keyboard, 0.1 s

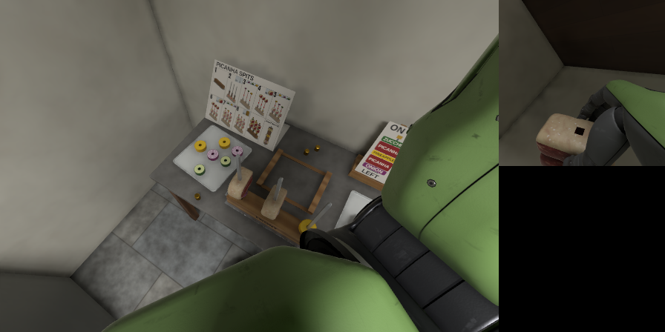R 121 -391 211, -28 45 85, -20 -89 41, 48, tips 16 11 124, 21 74 126, 3 74 126, -12 74 121. Base. Camera 909, 0 87 50, 100 0 0

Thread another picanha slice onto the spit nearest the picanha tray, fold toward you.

> x16 B 0 0 0.6
